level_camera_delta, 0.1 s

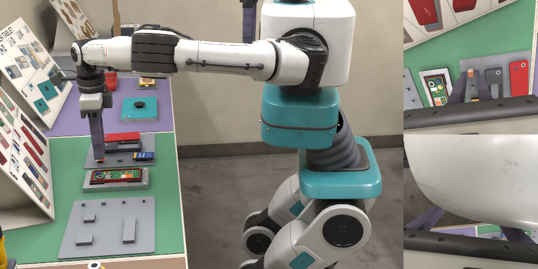R 128 312 1308, 0 100 0, -17 0 -99, 128. L -269 535 1081, 1 100 -1, -9 1 100, 23. Base. Camera 1371, -1 41 91, 100 1 0

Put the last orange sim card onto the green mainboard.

R500500500 L500502500500500501500
